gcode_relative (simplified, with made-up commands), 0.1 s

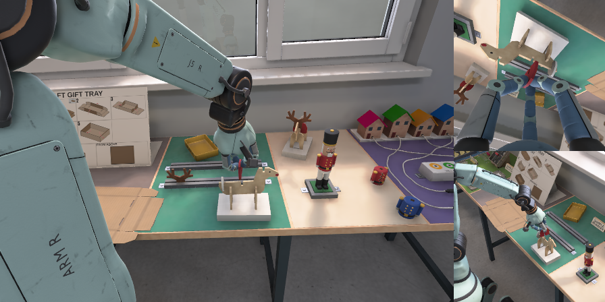R 375 -206 169, 34 -12 -93, 25 97 -4, 0, tips 0 -10 146, 6 5 145, -4 5 146. Base. Camera -144 -137 537, 84 -6 -53, -11 -99 -5

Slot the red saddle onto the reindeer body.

G91 G1 X-0.9 Y-0.7 Z-4.7 A-0.2 B0.1 C0.9 S29.7
